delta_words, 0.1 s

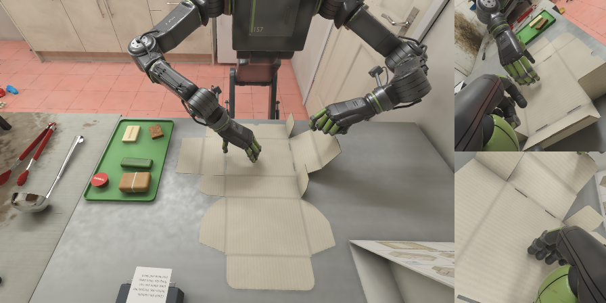R 44 557 457, 0 100 -1, 99 0 -13, 76, tips 15 1 124, 21 92 125, 5 92 125, -12 93 122, -27 94 107. L 294 470 462, -20 98 0, 98 20 2, 35, tips 15 -13 111, 15 -82 112, 6 -44 75, -10 -40 66, -21 -39 60. Base. Camera 588, 0 77 63, 100 -1 0

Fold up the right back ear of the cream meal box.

R left 32 up 29 near 29 cw 3 tipright 2 open 1t499499500i500500501m499501499r500500500l500501500 L left 13 up 27 near 1 ccw 2 tipright 6 close 1t500500500m500500500r500500500l499500500 B500500500
